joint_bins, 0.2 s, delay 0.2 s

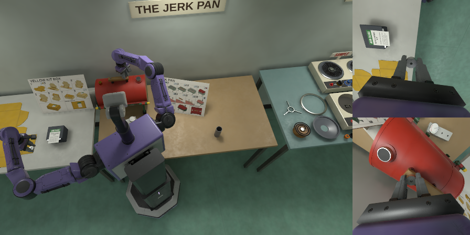R joints 133 19 27 71 -9 -85 23, 606 -241 348, 0 0 -100, -33 94 0, 26. L joints 153 81 31 93 -44 -114 101, 455 515 328, 0 0 -100, -82 57 0, 27. Torso joints 795. Base. Camera -464 53 1591, 39 -28 -88, -58 -81 0

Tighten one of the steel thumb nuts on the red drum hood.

129 126 125 128 131 129 140 0 128 128 128 128 128 128 128 0 128 128 128 128
